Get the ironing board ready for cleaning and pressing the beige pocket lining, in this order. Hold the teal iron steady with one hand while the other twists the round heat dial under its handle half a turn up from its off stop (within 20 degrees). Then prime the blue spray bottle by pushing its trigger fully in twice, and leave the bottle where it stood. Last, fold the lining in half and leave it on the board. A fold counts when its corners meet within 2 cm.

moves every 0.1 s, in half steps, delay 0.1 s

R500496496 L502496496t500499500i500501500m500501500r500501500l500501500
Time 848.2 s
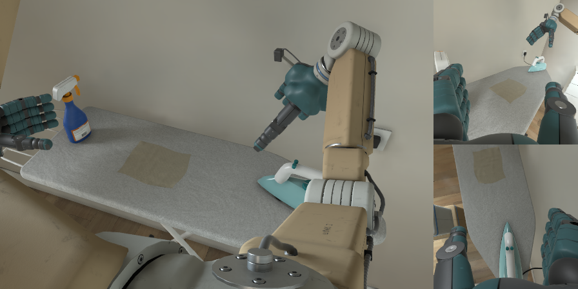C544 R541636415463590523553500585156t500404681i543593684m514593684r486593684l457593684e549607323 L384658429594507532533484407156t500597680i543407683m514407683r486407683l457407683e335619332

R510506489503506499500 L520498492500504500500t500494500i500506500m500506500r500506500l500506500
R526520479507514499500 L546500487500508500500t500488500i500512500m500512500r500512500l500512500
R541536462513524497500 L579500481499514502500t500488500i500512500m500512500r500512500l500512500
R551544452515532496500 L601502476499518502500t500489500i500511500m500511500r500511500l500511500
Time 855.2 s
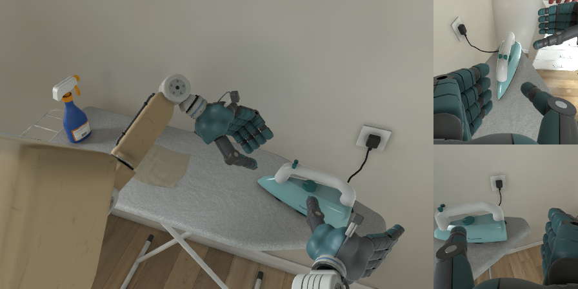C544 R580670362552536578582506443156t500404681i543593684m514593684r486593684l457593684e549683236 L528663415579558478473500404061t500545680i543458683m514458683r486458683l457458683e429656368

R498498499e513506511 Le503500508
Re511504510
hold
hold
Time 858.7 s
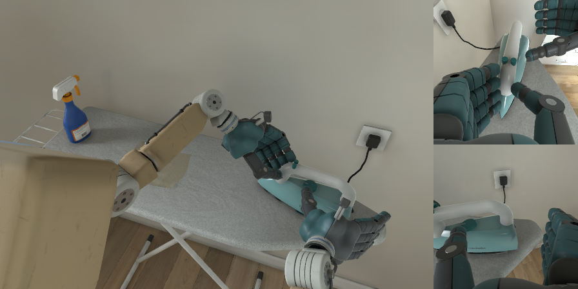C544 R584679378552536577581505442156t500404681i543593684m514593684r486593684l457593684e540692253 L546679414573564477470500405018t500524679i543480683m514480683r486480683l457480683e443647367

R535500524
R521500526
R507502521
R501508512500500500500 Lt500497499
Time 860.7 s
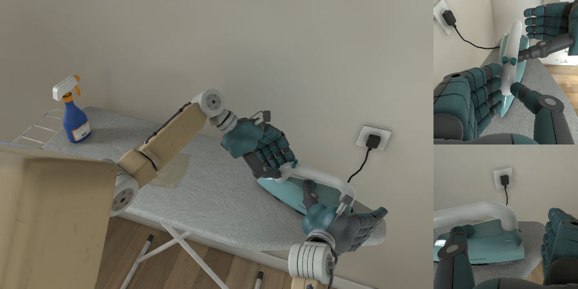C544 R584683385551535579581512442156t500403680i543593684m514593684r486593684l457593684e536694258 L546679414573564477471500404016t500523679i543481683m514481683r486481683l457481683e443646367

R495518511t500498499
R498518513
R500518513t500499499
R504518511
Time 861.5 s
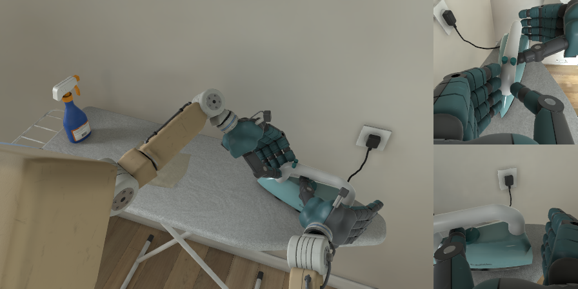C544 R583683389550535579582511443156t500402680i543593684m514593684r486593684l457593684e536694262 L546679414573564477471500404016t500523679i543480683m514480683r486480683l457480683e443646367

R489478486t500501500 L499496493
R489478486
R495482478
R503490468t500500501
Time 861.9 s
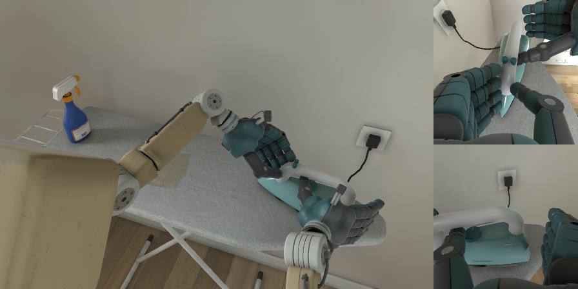C544 R582680386552537577581506442156t500403680i543593684m514593684r486593684l457593684e535694262 L546679414573564477470500405016t500523679i543480683m514480683r486480683l457480683e443647367

R515494470
R527496482
R530498499
R524502510
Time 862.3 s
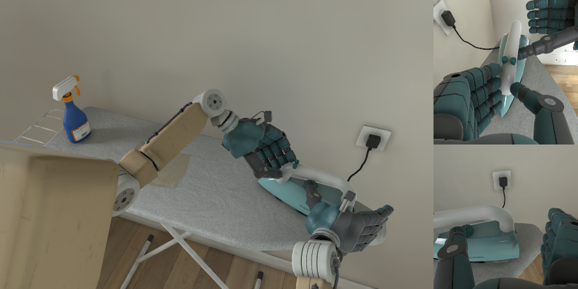C544 R587680382552537577582506442156t500403680i543593684m514593684r486593684l457593684e543691256 L547678414573564477470500405016t500523679i543480683m514480683r486480683l457480683e443647367

R511500510
hold
hold
R499496497
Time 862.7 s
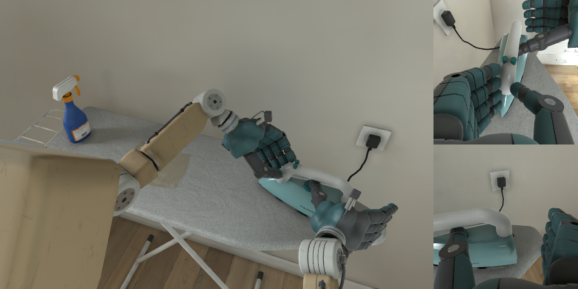C544 R589680383552537577582506442156t500403680i543593684m514593684r486593684l457593684e545690257 L547678414573564477470500405016t500522679i543481683m514481683r486481683l457481683e443647367

hold
hold
R497504501 Li500501500
R501512503 Lr500501500l500501500
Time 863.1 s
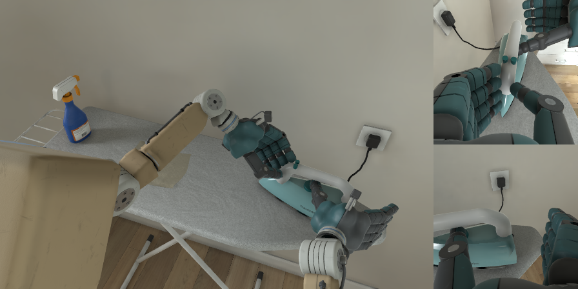C544 R589681384552537577582506442156t500403680i543593684m514593684r486593684l457593684e545690257 L547679414573564477470500405015t500522679i543481683m514481683r486481683l457481683e443647367

R503520499
R502524496
R491524491t500501500 Lt500498500
R479520489
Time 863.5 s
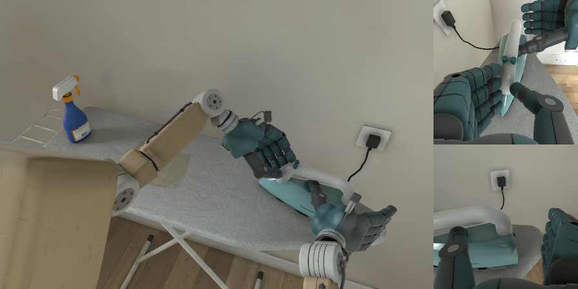C544 R589683384551535579582509443156t500404681i543593684m514593684r486593684l457593684e543691256 L546678414573564477470500405014t500522679i543481683m514481683r486481683l457481683e443646367

R475518492 Li500501500r500501500l500501500
R477518497
R483516503t500497498 Li500501500r500501500l500501500
R487516507t500496498
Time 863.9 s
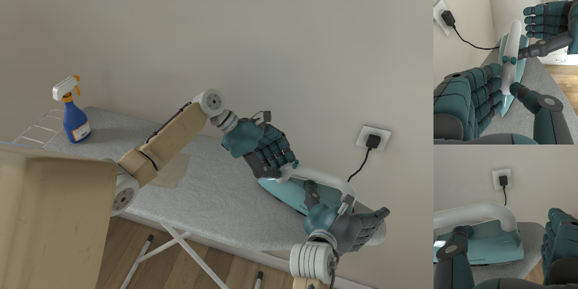C544 R585683384552535578581511442156t500407682i543593684m514593684r486593684l457593684e537693258 L546678414573564477470500405014t500521679i543482683m514481683r486482683l457482683e443646367

R489516513t500495498
R493516514t500494498
R497516514
R500516513t500495498
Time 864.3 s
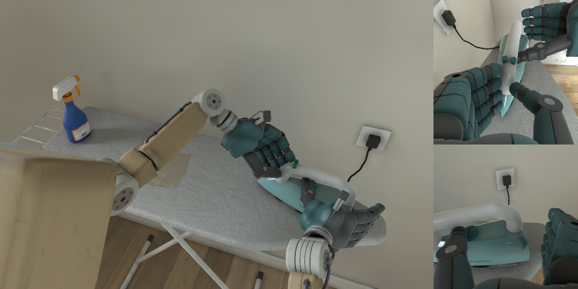C544 R583683388551535579581511443156t500404681i543593684m514593684r486593684l457593684e535694261 L546678414573564477470500405014t500521679i543481683m514481683r486481683l457481683e443646367

R500516509
R499512502t500497498
R497500492
R495488487t500498498
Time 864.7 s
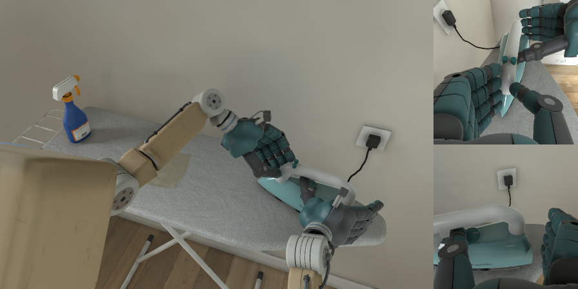C544 R583683389551536578581510443156t500403680i543593684m514593684r486593684l457593684e535694263 L546678414573564477470500405014t500521679i543481683m514481683r486482683l457481683e443646367

R491482487
R487478482
R482480469t500501501
R480488454t500502501
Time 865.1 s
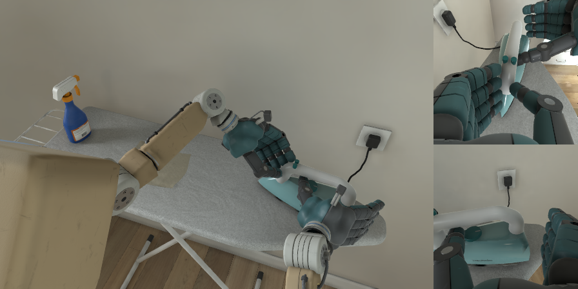C544 R581680385552537577581506442156t500401679i543593684m514593684r486593684l457593684e534694261 L546678414573564477470500405014t500521680i543482683m514482683r486482683l457482683e443646367

R491494446
R503498448t500502501 Lt500498500
R507498468 Li500502500m500502500r500502500l500502500
hold
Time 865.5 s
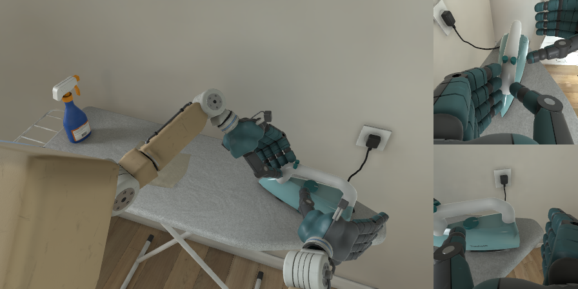C544 R581680375552537577582506442156t500403680i543593684m514593684r486593684l457593684e536693251 L547678414573564477470500405013t500521680i543482683m514482683r486482683l457482683e443646367

hold
Lt500497499
hold
hold
Lt500499500
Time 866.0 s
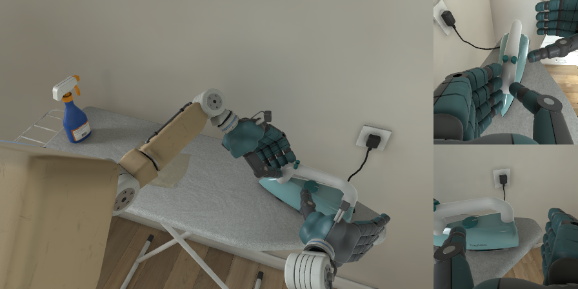C544 R581680375552537577581506442156t500403680i543593684m514593684r486593684l457593684e536693251 L547678414573564477470500405011t500520679i543483683m514483683r486483683l457483683e443646367

Lt500501500i500499500m500499500r500499500l500499500
Lt500502500i500498500m500498500r500498500l500498500
Lt500503500i500497500m500497500r500497500l500497500
Lt500504500i500497500m500497500r500497500l500497500
Lt500506500i500495500m500495500r500495500l500495500
Lt500511501i500490500m500490500r500490500l500490500
Lt500516501i500485500m500485500r500485500l500485500
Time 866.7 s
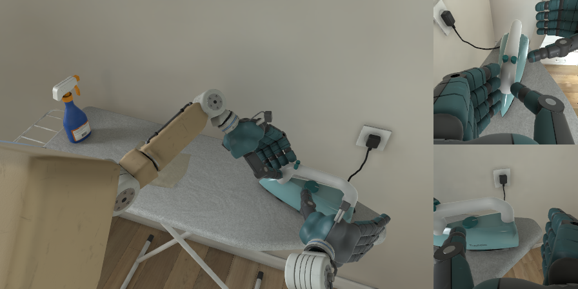C544 R581680375552537577581506442156t500403680i543593684m514593684r486593684l457593684e536693251 L547679414573564477470500405023t500525680i543477683m514477683r486477683l457477683e443646367

Lt500519501i500483500m500483500r500483500l500483500
Lt500520500i500482500m500482500r500482500l500482500
hold
hold
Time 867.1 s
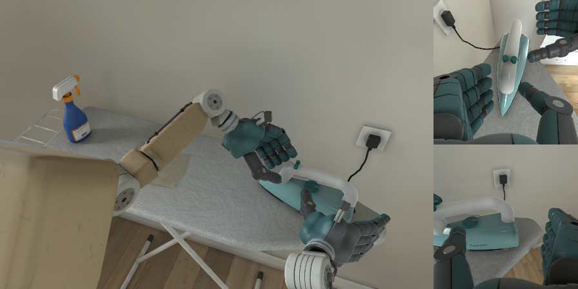C544 R581680375552537577582506442156t500403680i543593684m514593684r486593684l457593684e536693251 L547679414573564477470500405061t500544680i543457684m514457684r486457684l457457684e443646367

hold
Lt500503500
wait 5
L496496496
L490490497
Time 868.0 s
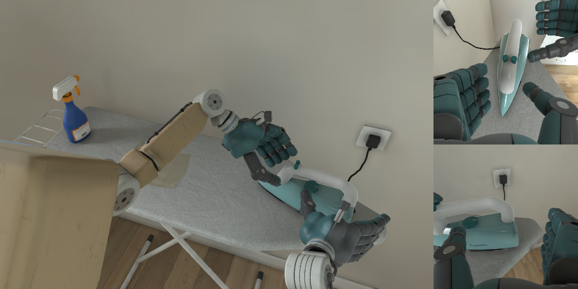C544 R581680375552537577582506442156t500403680i543593684m514593684r486593684l457593684e536693251 L547679414573564477470500405068t500549680i543454683m514454683r486454683l457454683e443647367

L482482500
L474472503
L470468503
L470466503
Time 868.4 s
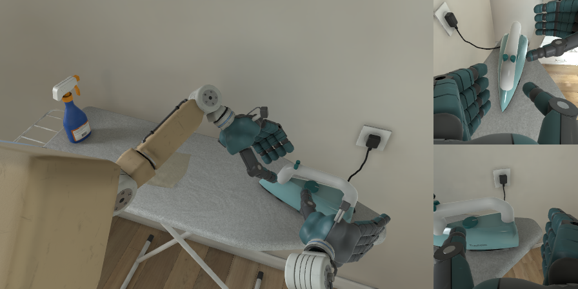C544 R581680375552537577582506442156t500403680i543593684m514593684r486593684l457593684e536693251 L542674415573564477470500405068t500549680i543454683m514454683r486454683l457454683e440648368

L471470504
L481480502
hold
L497496496
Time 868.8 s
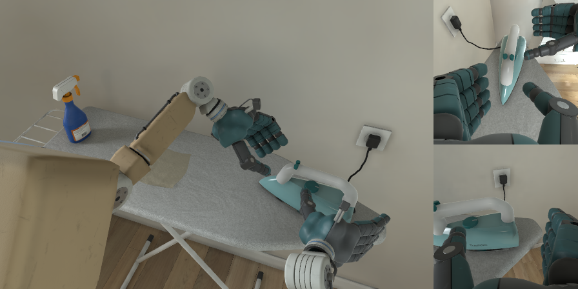C544 R581680375552537577582506442156t500403680i543593684m514593684r486593684l457593684e536693251 L539670416573564477470500405068t500549680i543454683m514454683r486454683l457454683e438648369

hold
hold
R496488498 L495488497
R496476498e501482507 L496474498e504468504
R496460498e499464506 L497458496e504448504
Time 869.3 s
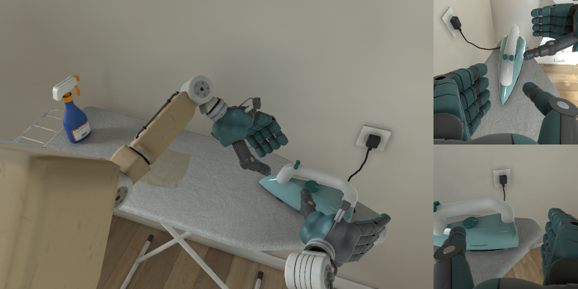C544 R581678375552537577581506442156t500403680i543593684m514593684r486593684l457593684e536692251 L539669416573564477470500405068t500549680i543454683m514454683r486454683l457454683e438647369

R496446498e503454508 L497446496e504438504
R497442496e509454509 L496446496e504440504
R498446499e508454511 L496448498e504440504
R498452499e503456508 L496452498e504442504
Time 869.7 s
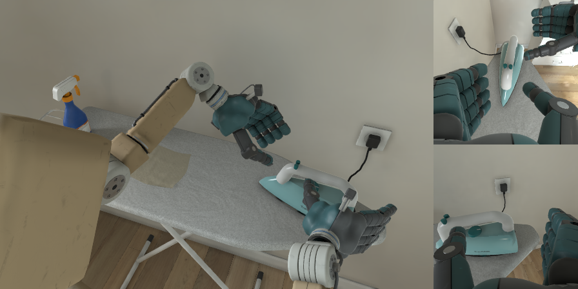C544 R581667375552536577582506442156t500403680i543593684m514593684r486593684l457593684e537682251 L539657416573564477470500405068t500549680i543454683m514454683r486454683l457454683e438636369

R498456499e501458507 L496454498e504444504
R496456498e499460506 L496456496e503446504
R496458498e499458506 L496456496e503446504
R498460499e496458504 L496462496e504446502
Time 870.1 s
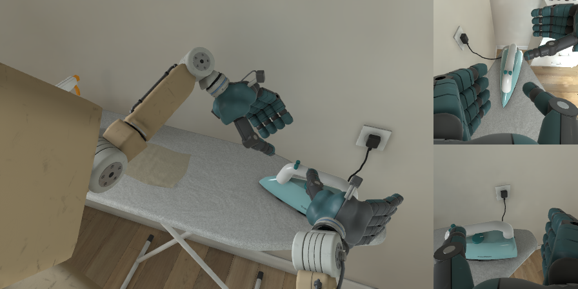C544 R581658375552537577581506442156t500403680i543593684m514593684r486593684l457593684e536673251 L539649416573564477470500405068t500549680i543454683m514454683r486454683l457454683e438627369

R498470499e492464503 L497472496e504452502
L497486496
hold
hold
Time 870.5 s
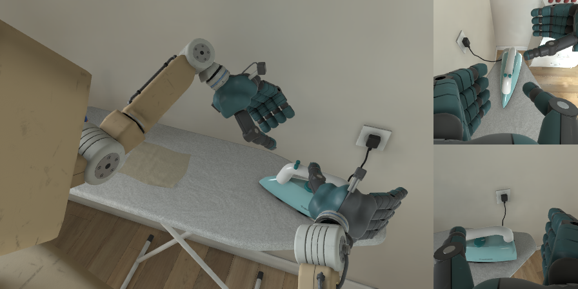C544 R581655375552537577581506442156t500403680i543593684m514593684r486593684l457593684e535668251 L539646416573564477470500405068t500549680i543454683m514454683r486454683l457454683e438622369

hold
hold
R486494479 L471496514507488504500t500503500i500497500m500497500r500497500l500497500
R476496463 L444500532513476504500t500509500i500491500m500491500r500491500l500491500
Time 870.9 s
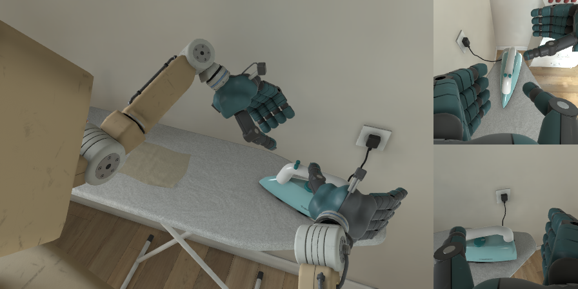C544 R580655374552537577582506442156t500403680i543593684m514593684r486593684l457593684e534669250 L537645417573565481473501404069t500549680i543454683m514454683r486454683l457454683e437624368

R470496456 L418500544515464505500t500514500i500486500m500486500r500486500l500486500
R474494463 L401498551514456507500t500518500i500482500m500482500r500482500l500482500
R485496477 L394498552514452507500t500520500i500481500m500481500r500481500l500481500
R495498493 L394498548512450508500t500518500i500485500m500485500r500485500l500485500
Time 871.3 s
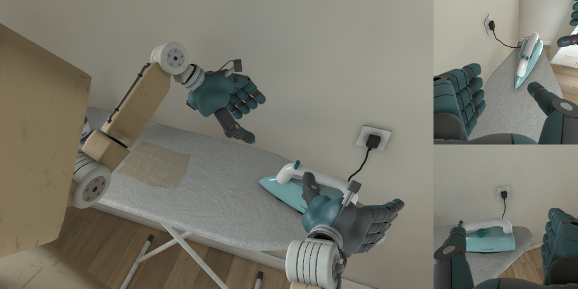C544 R575654366552536577582506442156t500403680i543593684m514593684r486593684l457593684e528669243 L518646429572569511503512401102t500564681i543436684m514436684r486436684l457436684e427639363

L394498543510450507500
L391494540508450506500
L389494534504448504500
L389492530505448503500
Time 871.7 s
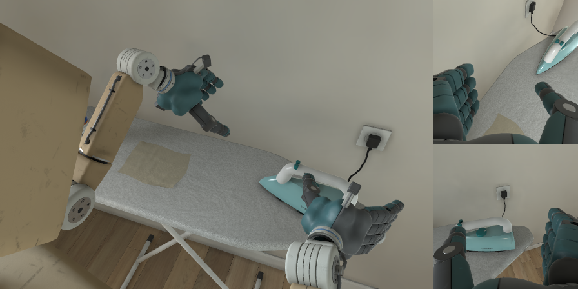C544 R576655367552537577582506442156t500403680i543593684m514593684r486593684l457593684e529669243 L495645438559570540539518410122t500575681i543428684m514428684r486428684l457428684e419648357

L390494528504448502500
L393496527502448501500
L397496527501446503500
L400498526499446502500
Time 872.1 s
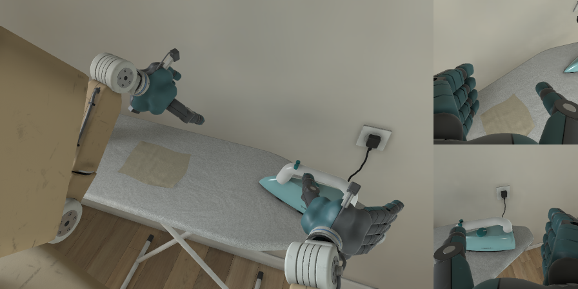C544 R575655367552537577582506442156t500403680i543593684m514593684r486593684l457593684e529669243 L472645445539570560570519432123t500576681i543427684m514427684r486427684l457427684e412653353

L404498526500448500500
L404500526500448500500
L406500527500446500500
L410502529500446500500
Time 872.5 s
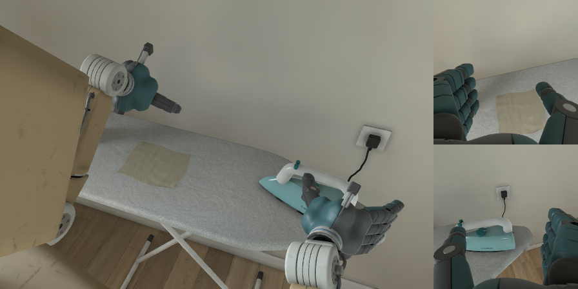C544 R576655367552537577582506442156t500403680i543593684m514593684r486593684l457593684e529669243 L452645451515570570591518463123t500576681i543427684m514427684r486427684l457427684e409654353

L416504530500446500500
L420504530501446503500
L422504531501446503500
L425502530500446504500
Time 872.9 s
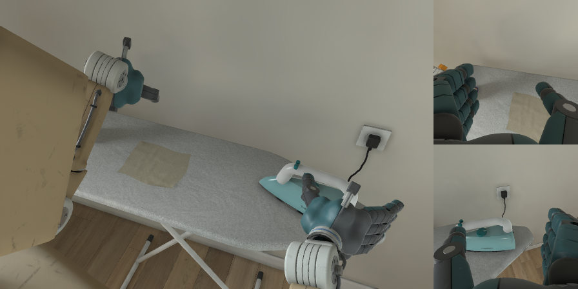C544 R576655367552537577582506442156t500403680i543593684m514593684r486593684l457593684e529669243 L434647458486570570598518501123t500576681i543427684m514427684r486427684l457427684e408652357

L428500529502448505500
L430500528503448508500
L433498527504448509500
L437492527504448511500
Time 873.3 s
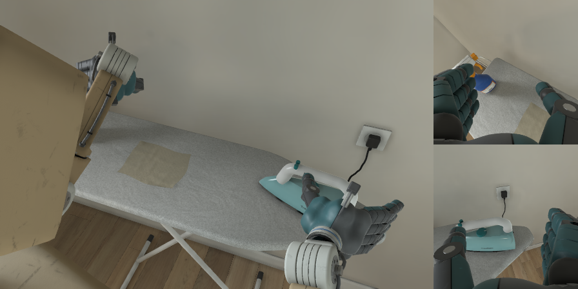C544 R575655367552537577581506442156t500403680i543593684m514593684r486593684l457593684e529669243 L419647465458567561590522538123t500576681i543427684m514427684r486427684l457427684e409645364

L439488523505448513500
L442482518505450516500
L447478512505456518500
L454474506505462518500
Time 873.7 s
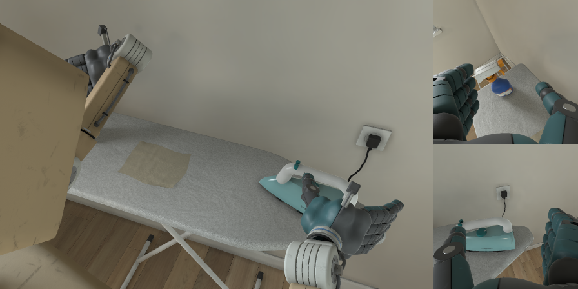C544 R576655367552537577581505442156t500403680i543593684m514593684r486593684l457593684e529669243 L407645469432559542567529568123t500576681i543427684m514427684r486427684l457427684e413633373

L466478501505470513500
L476482499504480509500
L486488497502490505500
hold
